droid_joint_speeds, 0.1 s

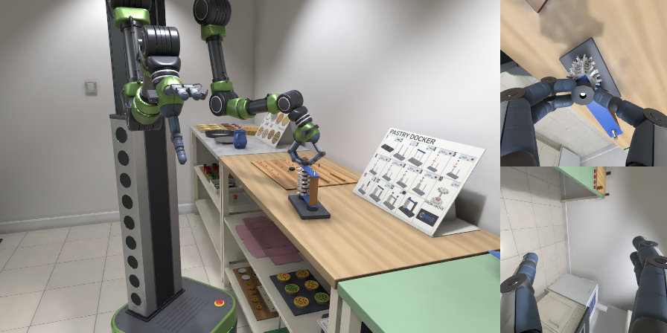R joints 35 9 121 0 -106 -1, 533 -537 375, 74 -50 -45, 38 -25 89, 126, tips 0 -75 146, 12 74 147, -12 74 147. L joints -14 5 97 -10 -63 -164, 552 118 152, 0 0 -100, 100 0 0, 21, tips 0 20 130, 12 -18 131, -12 -19 131. Torso joints 824. Base. Camera 966 -1069 482, -46 85 -26, 88 48 1

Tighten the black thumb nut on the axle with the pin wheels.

[0.00, 0.00, 0.00, 0.00, 0.00, 0.00, 0.00, 0.000, 0.000, 0.000, 0.000, 0.000, 0.000, 0.000, 0.000, 0.000, -0.02, 0.02, -0.03, -0.14, -0.04, 0.21, 0.95, 0.000, 0.030, 0.010, 0.000, -0.016, 0.011, 0.000, -0.020, 0.011, 0.000, 0.000, 0.000, 0.00]
